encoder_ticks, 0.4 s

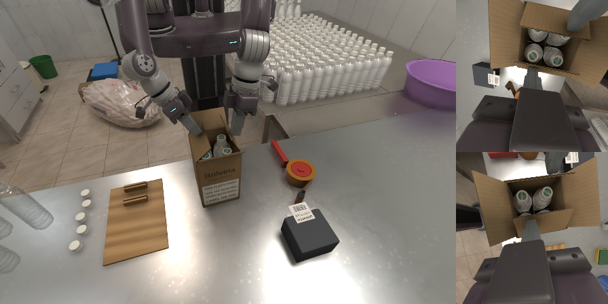R joints 9 6 81 61 51 39 -145, 441 -141 275, 15 47 -87, 98 0 18, 0. L joints -24 42 21 81 18 27 -82, 492 -34 288, 9 -19 -98, -100 0 -9, 0. Torso joints 978. Base. Camera 952 -189 690, -68 19 -71, 28 96 -1
2154,2119,2972,2738,2631,2490,400,0,1780,2528,2292,2972,2253,2356,1113,0,978,0,0,2048

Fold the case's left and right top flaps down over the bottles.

2128,2162,2994,2700,2672,2467,378,1,1732,2595,2278,2913,2244,2352,1169,0,978,0,0,2048
